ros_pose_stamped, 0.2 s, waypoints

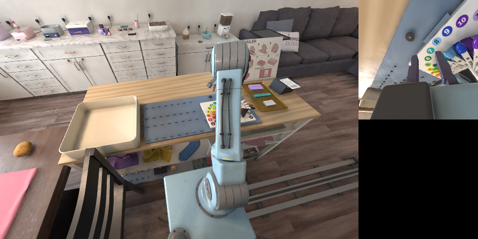R 604 -188 100, -1 0 -100, -66 -76 0, 32. Camera 14 169 608, 61 -13 -78, -20 -98 0
pose: {position: {x: 0.6044, y: -0.1882, z: 0.0996}, orientation: {x: 0.937, y: -0.350, z: -0.005, w: 0.001}}
gripper: {position: 0.0318}

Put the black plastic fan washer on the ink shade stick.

pose: {position: {x: 0.6345, y: -0.1706, z: 0.0526}, orientation: {x: 0.967, y: -0.253, z: -0.004, w: -0.003}}
